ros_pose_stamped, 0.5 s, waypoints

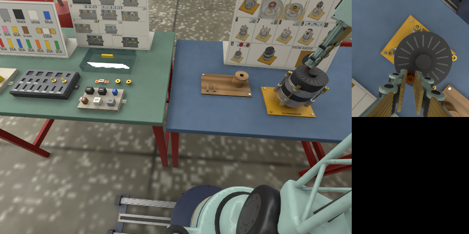R 618 -313 1020, 1 0 -100, -51 86 -1, 15. Base. Camera 49 215 1443, 53 3 -85, 7 -100 0
pose: {position: {x: 0.6177, y: -0.3125, z: 1.0202}, orientation: {x: -0.266, y: 0.964, z: -0.004, w: 0.006}}
gripper: {position: 0.0148}
base: {forward: 0.0000, left: 0.0000, turn_left: 0.000}

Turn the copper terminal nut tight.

pose: {position: {x: 0.6178, y: -0.3126, z: 1.0202}, orientation: {x: 0.150, y: 0.989, z: 0.000, w: 0.004}}
gripper: {position: 0.0004}
base: {forward: 0.0000, left: -0.0001, turn_left: 0.000}
